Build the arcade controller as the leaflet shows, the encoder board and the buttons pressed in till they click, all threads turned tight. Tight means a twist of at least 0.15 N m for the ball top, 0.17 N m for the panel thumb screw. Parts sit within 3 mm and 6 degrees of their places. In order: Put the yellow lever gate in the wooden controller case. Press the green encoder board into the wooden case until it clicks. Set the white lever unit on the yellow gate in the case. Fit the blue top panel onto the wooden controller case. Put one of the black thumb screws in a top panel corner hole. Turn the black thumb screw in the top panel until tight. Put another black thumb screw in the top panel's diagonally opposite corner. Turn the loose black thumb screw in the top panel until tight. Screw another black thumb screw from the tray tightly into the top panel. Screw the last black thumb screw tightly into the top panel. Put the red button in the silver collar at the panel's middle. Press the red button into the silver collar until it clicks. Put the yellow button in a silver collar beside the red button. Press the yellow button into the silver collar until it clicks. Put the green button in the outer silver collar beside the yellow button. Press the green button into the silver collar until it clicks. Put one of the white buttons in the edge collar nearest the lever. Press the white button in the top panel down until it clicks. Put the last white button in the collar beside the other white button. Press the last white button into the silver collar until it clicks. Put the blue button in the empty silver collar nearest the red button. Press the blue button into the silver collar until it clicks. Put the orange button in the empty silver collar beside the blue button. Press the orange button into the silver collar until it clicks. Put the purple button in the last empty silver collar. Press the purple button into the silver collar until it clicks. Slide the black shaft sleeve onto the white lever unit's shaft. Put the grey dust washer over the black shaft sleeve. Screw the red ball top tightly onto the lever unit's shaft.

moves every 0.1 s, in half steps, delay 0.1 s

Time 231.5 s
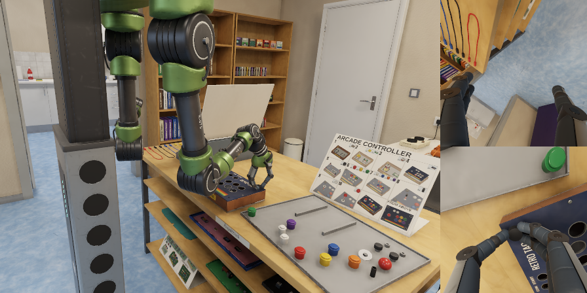C517 R552625518499600500403499478013t500485643i512515645m488516646e494583440 L384608600483583552451539422126t500575645i512426647m488426647e421585506

R501496498498640499500t500514494i500490496m500486495
R501496498498634499500t500515494i500489496
R501496498498598499500
R501496498498556499500t500514494
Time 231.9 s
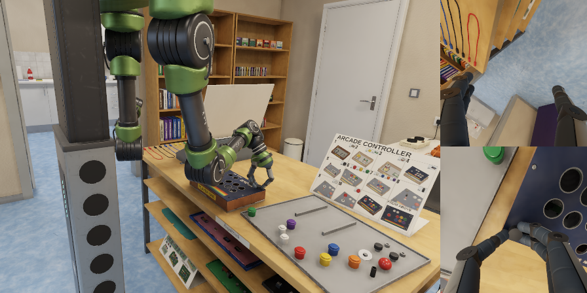C517 R551625518499600500415499552013t500485644i512515645m488516646e498579450 L384608600483583552451539422126t500575645i512426647m488426647e421585506

Ri500490496
hold
Rt500513495m500487495
hold
